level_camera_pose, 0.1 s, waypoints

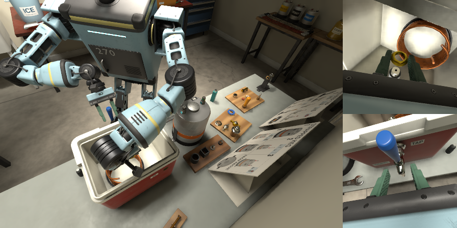R -242 604 486, 39 71 -58, -83 0 -56, 46. L -122 612 300, 11 91 40, -78 33 -53, 36. Base. Camera 1542, 4 76 65, 100 -6 0
R439651371539571442417500444046 L470653325511591540422533447036 B500500500

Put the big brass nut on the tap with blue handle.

R442656368540570441417500444046 L469653325511591540422533447000
